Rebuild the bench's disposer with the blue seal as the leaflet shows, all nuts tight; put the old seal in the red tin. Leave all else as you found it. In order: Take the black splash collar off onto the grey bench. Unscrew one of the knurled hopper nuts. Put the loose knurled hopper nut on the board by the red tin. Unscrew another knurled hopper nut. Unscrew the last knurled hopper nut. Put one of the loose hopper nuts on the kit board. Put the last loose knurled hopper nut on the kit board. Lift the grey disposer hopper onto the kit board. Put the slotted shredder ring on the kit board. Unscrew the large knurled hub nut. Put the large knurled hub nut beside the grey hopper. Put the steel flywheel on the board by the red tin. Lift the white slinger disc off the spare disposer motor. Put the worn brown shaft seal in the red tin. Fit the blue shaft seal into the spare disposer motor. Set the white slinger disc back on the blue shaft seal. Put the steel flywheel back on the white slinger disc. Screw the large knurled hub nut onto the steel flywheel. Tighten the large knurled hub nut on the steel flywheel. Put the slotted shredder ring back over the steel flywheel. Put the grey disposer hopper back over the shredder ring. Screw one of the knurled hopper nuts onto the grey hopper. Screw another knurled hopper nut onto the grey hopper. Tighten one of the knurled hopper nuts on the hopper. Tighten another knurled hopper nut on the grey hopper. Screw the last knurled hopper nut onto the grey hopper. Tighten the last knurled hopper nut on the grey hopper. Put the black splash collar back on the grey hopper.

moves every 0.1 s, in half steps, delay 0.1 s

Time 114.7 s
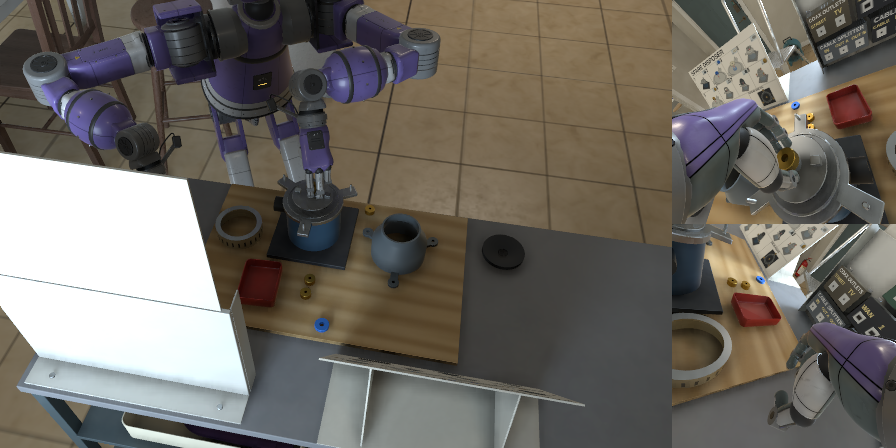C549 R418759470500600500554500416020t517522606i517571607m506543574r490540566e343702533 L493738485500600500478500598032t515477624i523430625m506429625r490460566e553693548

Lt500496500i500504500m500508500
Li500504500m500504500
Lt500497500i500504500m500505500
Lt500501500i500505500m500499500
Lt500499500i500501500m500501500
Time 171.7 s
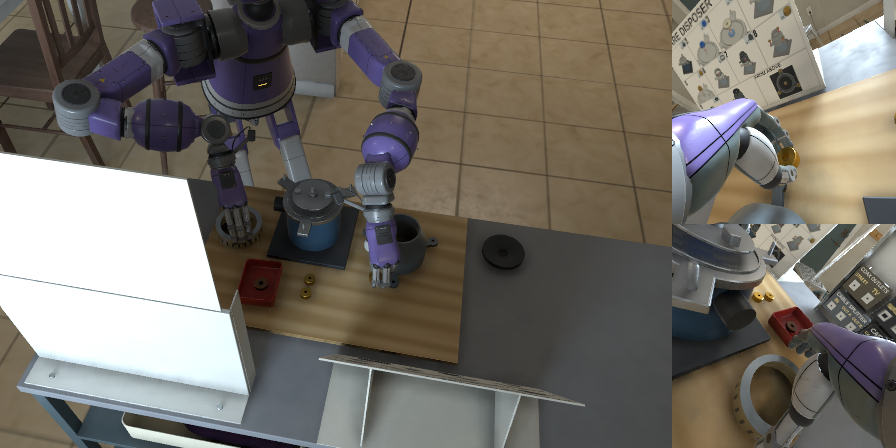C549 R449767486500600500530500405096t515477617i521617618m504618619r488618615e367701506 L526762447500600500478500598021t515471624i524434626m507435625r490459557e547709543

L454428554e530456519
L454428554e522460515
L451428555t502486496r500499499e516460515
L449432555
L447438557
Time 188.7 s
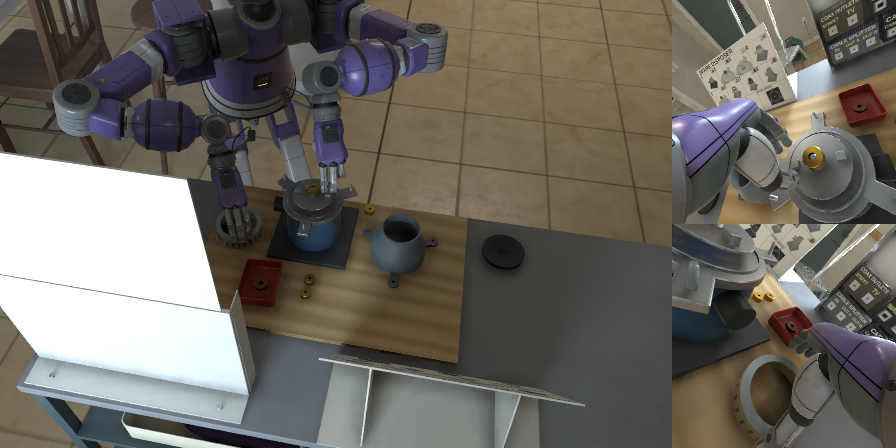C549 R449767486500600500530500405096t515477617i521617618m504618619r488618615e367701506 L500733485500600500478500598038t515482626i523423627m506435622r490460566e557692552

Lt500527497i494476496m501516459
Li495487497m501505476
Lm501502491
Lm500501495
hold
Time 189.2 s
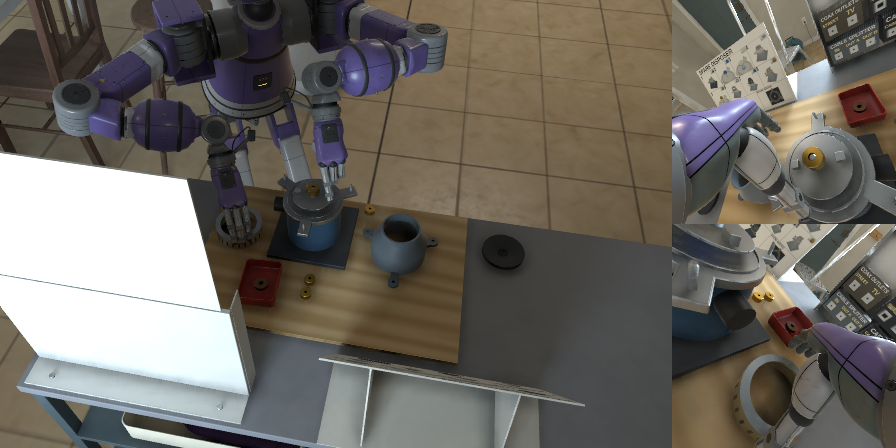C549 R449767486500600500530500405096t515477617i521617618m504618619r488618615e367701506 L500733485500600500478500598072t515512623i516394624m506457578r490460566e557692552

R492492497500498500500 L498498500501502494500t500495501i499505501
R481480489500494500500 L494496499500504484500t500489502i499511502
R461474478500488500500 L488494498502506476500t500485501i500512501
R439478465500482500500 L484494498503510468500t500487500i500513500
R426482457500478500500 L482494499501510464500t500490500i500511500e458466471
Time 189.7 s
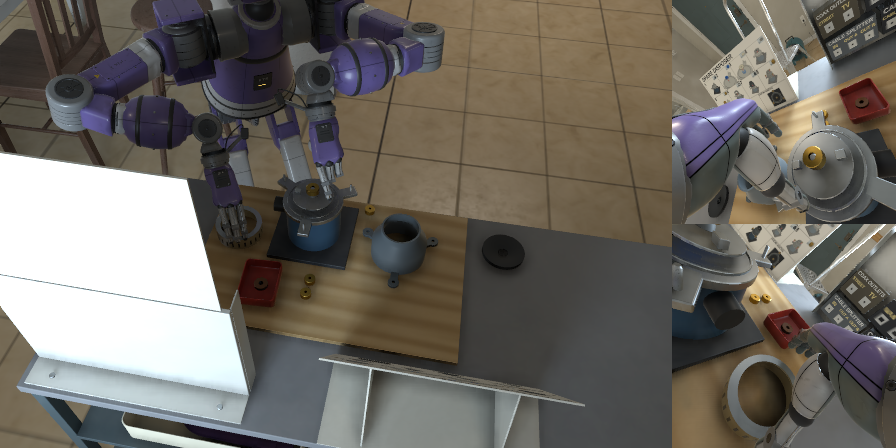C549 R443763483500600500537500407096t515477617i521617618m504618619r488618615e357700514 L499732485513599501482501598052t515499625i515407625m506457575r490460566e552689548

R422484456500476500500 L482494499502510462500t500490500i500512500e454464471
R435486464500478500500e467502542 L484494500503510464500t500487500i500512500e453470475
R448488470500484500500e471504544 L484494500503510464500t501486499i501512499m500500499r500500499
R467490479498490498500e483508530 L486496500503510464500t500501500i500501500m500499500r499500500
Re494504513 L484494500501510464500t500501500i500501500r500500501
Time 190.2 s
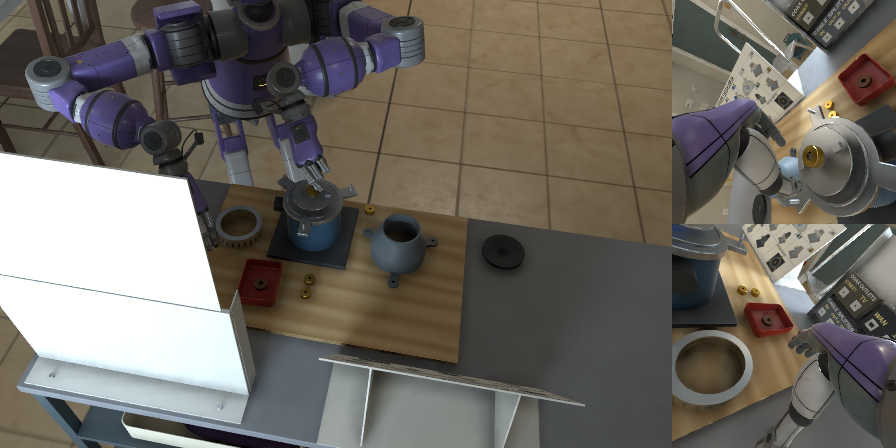C549 R426759473500600500553500415096t515477617i521617618m504618619r488618615e346701529 L496730485546589500493504600025t515481624i515425625m506457574r490460566e539680541

R496502499 L484496500503510464500t500491499i501510499m501500500r500500499
L486496500503510464500t502470493i503529492m500500497r500500497
L486496500501512464500t500499500i499500500m500501500r500499500
L486498500501512464500t499510501i498488502m500500501r500500501
L488506500502508470500t499516503r500500502
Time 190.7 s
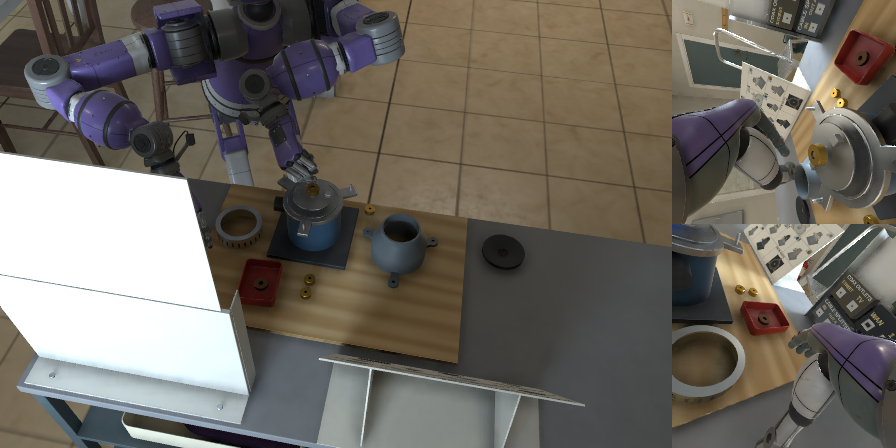C549 R425759472501600500554499416096t515477617i521617618m504618619r488618615e345701529 L493728485575566495505502600016t515475624i515431624m506457574r490459565e526676537

L490520500503506478500i500493501
L496528499502504488500
L500526500
L500516500e499518494
hold
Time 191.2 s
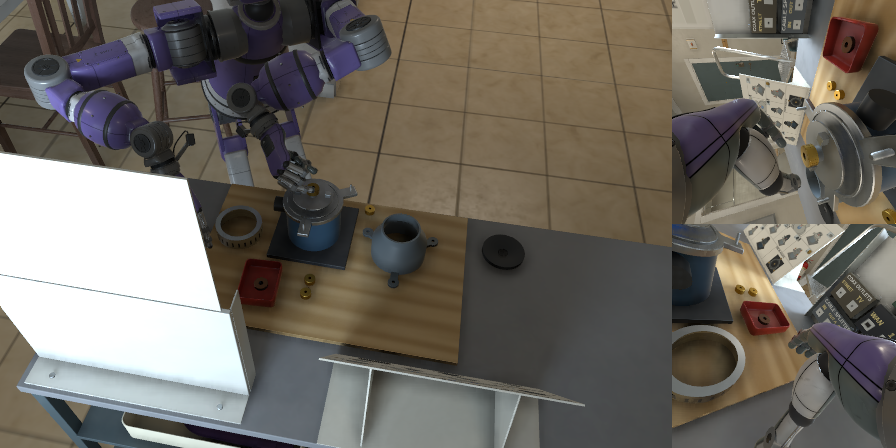C549 R425759472500600500554499416096t515477617i521617618m504618619r488618615e345701529 L492733485582557494508500600026t515482624i515425625m506457574r490460566e522679534

hold
L500502500
hold
L500506502
L498514502e503516496
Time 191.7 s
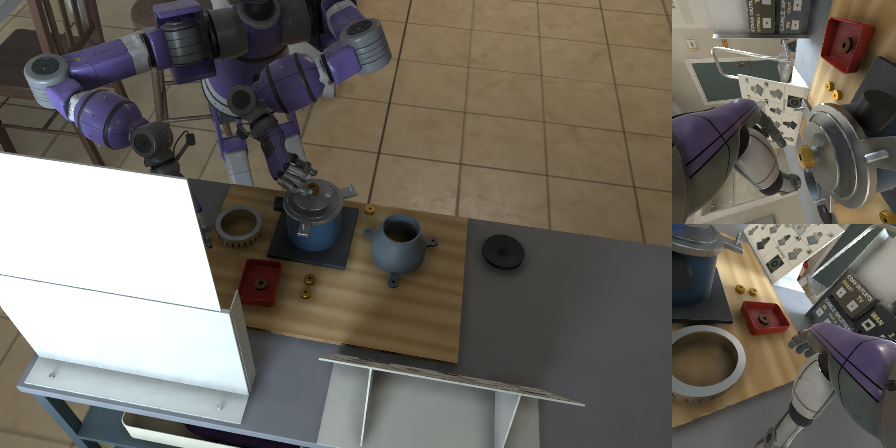C549 R425759472501600500554499416096t515477617i521617618m504618619r488618615e345701529 L492734485582557494508500600026t515482624i515425625m506457574r490460566e522680534

L498520502e503530492
L500522502e503530494
L500520500e503520496
L500516500e499518496
L500510500e500510498
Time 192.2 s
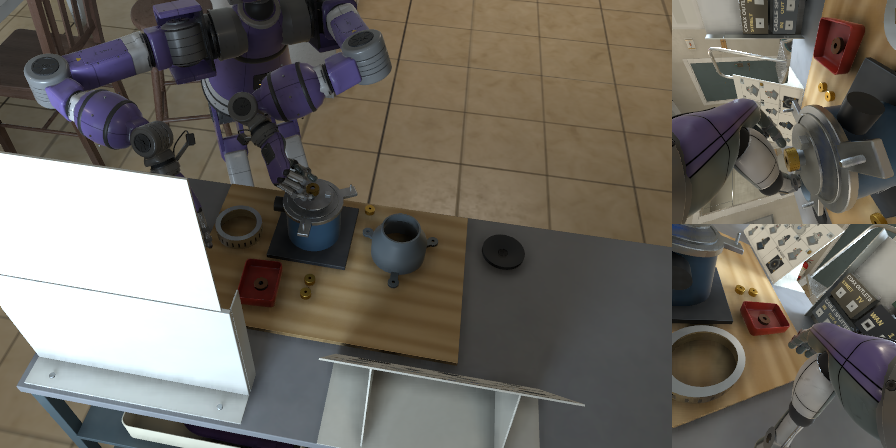C549 R425760472500600500554499416096t515477617i521617618m504618619r488618615e345701529 L491740485582557494508500600026t515482624i515425625m506457574r490460566e522687532

L500504500
hold
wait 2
Lt500494500i500505500
hold
Lt500494500i500505500
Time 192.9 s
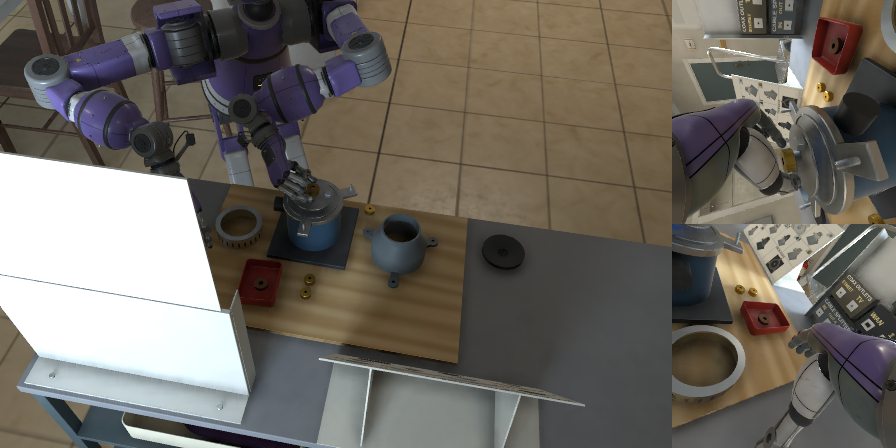C549 R425759472501600500554499416096t515477617i521617618m504618619r488618615e345701529 L491740485582557494508500600021t515478625i515428625m506457574r490460566e522687532

Lt500495500i500505500
Lt500496500i500505500
Lt500496500i500505500
Lt500499500i500501500
Lt502480494i503520494m500500498r500500499
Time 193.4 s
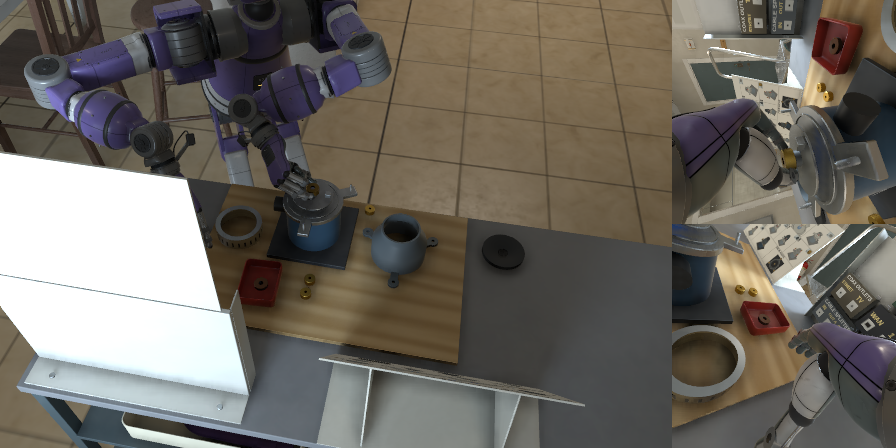C549 R425759472501600500554499416096t515477617i521617618m504618619r488618615e345701529 L491740485582557494508500600013t515473625i516433626m506457574r490460566e522687532

Lt504461483i506538482m500500497r500500497
Lt507450470i510548469m500500497
L500500500500508500500t506451471i509547469m500500497r500500497
L500500502500522500500t506451471i510548468m500500497r500500497
L500500502498534500500t506453472i511550468m500500497
L502500500498536500500m500500497r500500497
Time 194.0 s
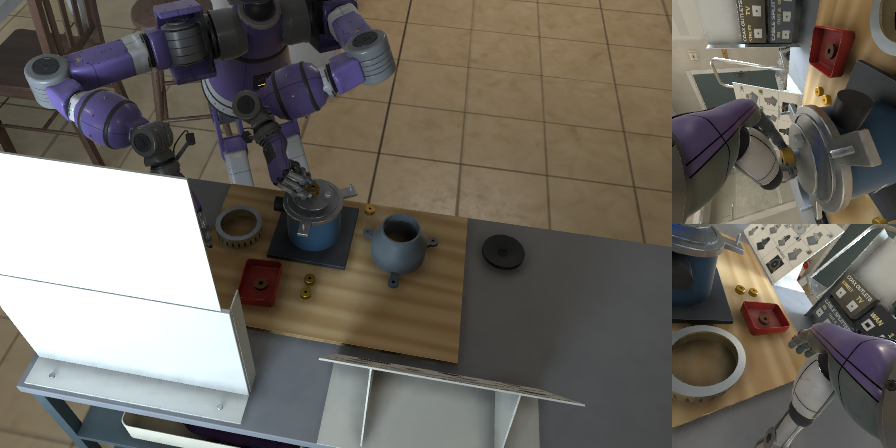C549 R425759473501600499554499416096t515477617i521617618m504618619r488618615e345701529 L491740486579557479525500597008t516468623i515434624m507456568r490460561e527686534

L506500501500536500500i510548470m500500497r500499497
L508500499500538500500e547484525
L509500497500538502500t504455473m500500497r500499498e548482529
L509500497500536502500
L509502497498536500500t503456474m500499498r500499498
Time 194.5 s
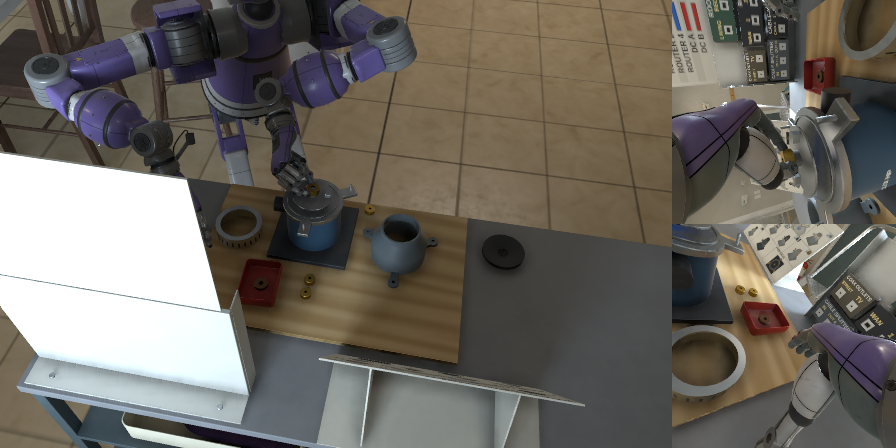C549 R425759473501600499554499416096t515477617i521617618m504618619r488618615e345701529 L491740487570558457553499585007t519467623i515434624m507456564r490458557e539682541

L509502495498538500500
L509502495498540500500
L509502493500540502500t502457475i511549469m500499499r500499499
L507502493500530502500
L512500488498514500500t503459475i509543474
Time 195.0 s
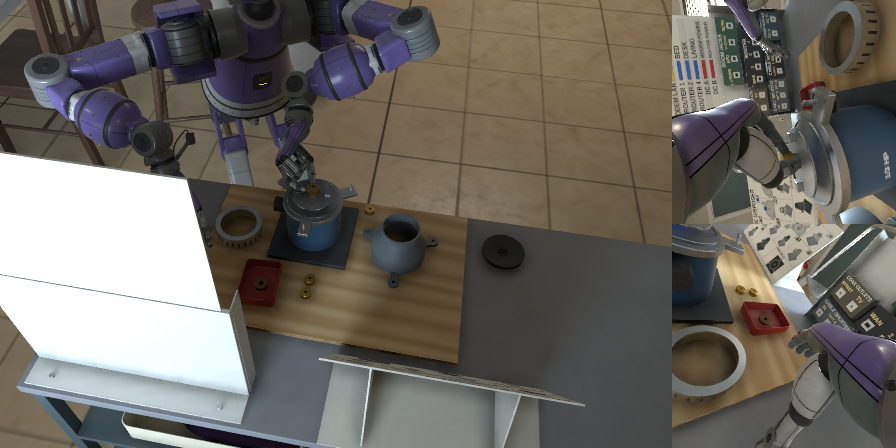C549 R425759473501600499554499416096t515477617i521617618m504618619r488618615e345701529 L491740488552558438577500564003t520464622i516438623m507455563r490457555e552682550

Lt503459474i510544472e509496509
hold
hold
R523504508502506500500 Lt500477490i504525490
R545506521502514500500 L508500485t500501500i500501500
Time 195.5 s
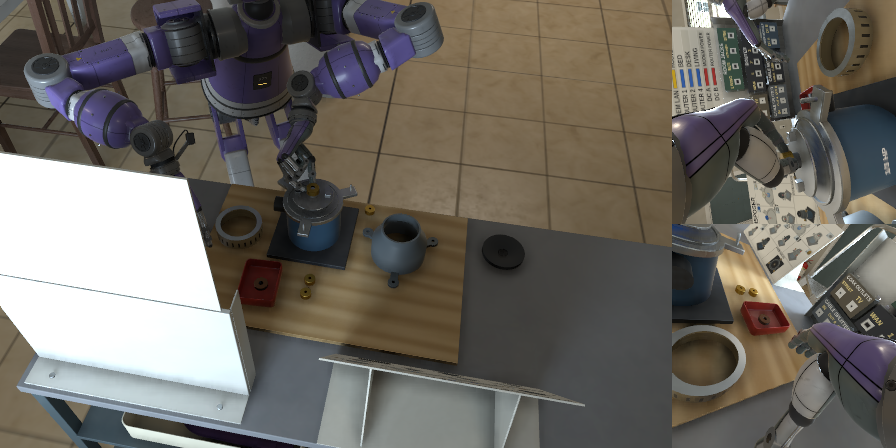C549 R426759474501600500552499415096t515477617i521617618m504618619r488618615e346700528 L491739488551558436578499562003t521464622i517438624m507455563r490457555e552681551

R564506534500518502500e538492449 L508500485i499498500
R573506539500522502500e552496435 L508500487t498501500i499497500
R577508542500524500500e568494425 L508486489t498500500i499497500
R575512540500522500500e580488423 L510472489t498501500i499497500
R553520526500516500500 L514460488499496504500t493512501i498489501m500501504r500502504
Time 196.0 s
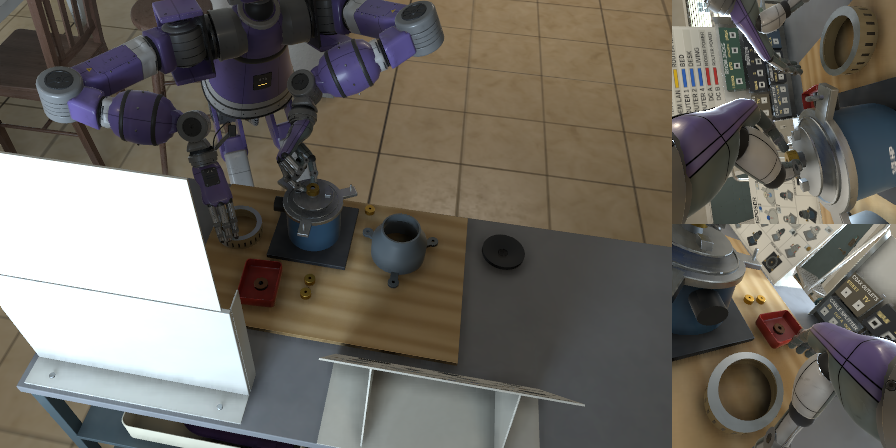C549 R445761484500600500535500406096t515477617i521617618m504618619r488618615e362698510 L491737487551558436578499562010t526469623i516434624m507455563r490457555e553679552

R530528517500510500500 L520454489500490510500t489514501i499489501m500502507r500503506
R511528508 L528472488504484515500t492512501i499493501m500502507r500502508
R502522502 L539492486507478521500t497504501i500499500m500501507e517500519
R500512500 L543504484509474524500i500502500r500500504
L545506484509474524500m500499503
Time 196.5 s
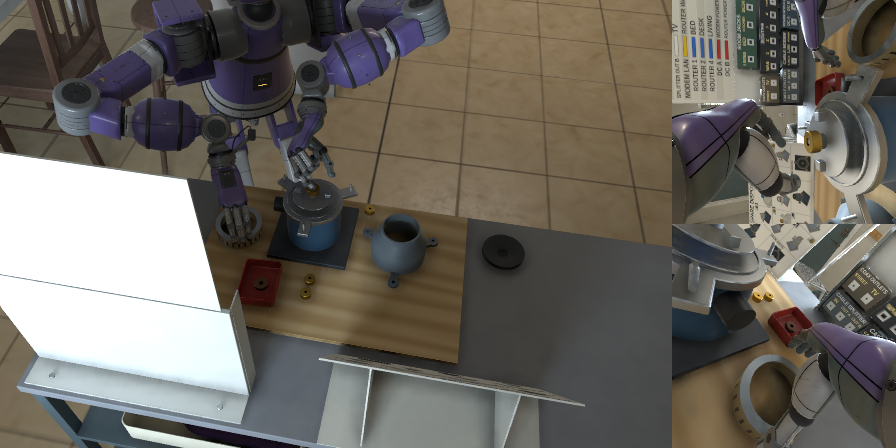C549 R449767486500600500530500405096t515477617i521617618m504618619r488618615e368700505 L501732483551570450564508576025t515481624i515425625m507457573r490460565e557677557

L545508484509476524500r500500502
L547508483509474524500
L545512484507474523500
L545514484507474523500m500500501
L547514485509474524500
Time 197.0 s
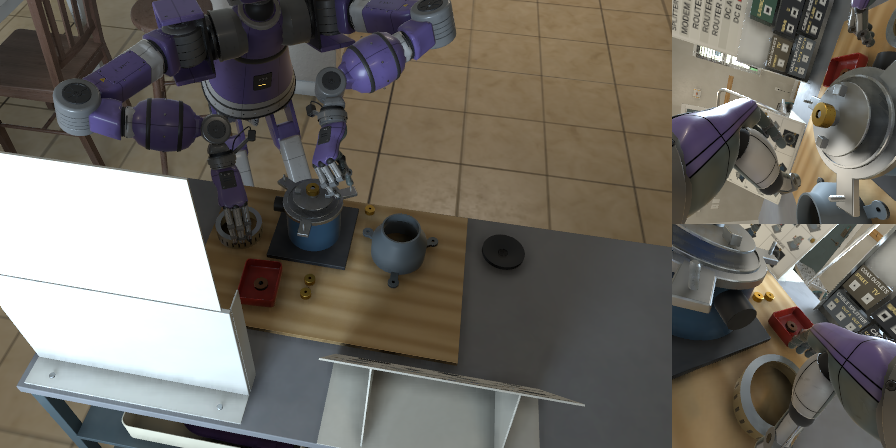C549 R449767486500600500530500405096t515477617i521617618m504618619r488618615e368700505 L513735479544584467541514590025t515481624i515426625m507456574r490459566e562682561

L547514485509474524500e512510512
L547512485507474523500e510506512
L545512484507476523500
L547516485509476524500
L547516485509474524500
